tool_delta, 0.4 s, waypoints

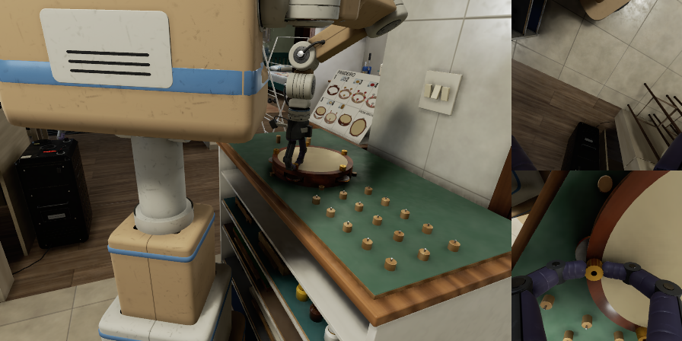R 126 353 838, 1 100 -1, 53 0 85, 12, tips 0 -17 129, 0 12 130. L -468 286 904, 0 100 0, -62 0 -79, 126, tips 0 101 126, 0 -101 129. Base. Camera 1290, 1 40 92, 100 -3 0

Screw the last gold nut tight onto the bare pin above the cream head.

R499498501501502549488t500519488i500474481 L500500500500500500500t500500500i500500499
